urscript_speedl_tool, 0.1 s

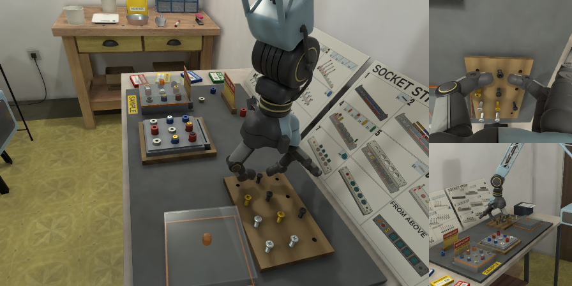R 138 428 440, 4 100 2, 96 -4 26, 26, tips 0 -26 158, 30 122 160, 0 24 160, -30 124 157. Camera 483, 5 61 79, 100 -7 0

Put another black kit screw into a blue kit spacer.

speedl(in_tool([-0.008, 0.006, -0.048, 0.00, 0.00, 0.00]), a=5)
rq_move(211)
set_thumb([0.000, 0.000, 0.000])
set_index([0.000, 0.010, 0.000])
set_middle([0.000, 0.000, 0.000])
set_ring([0.000, 0.000, 0.000])
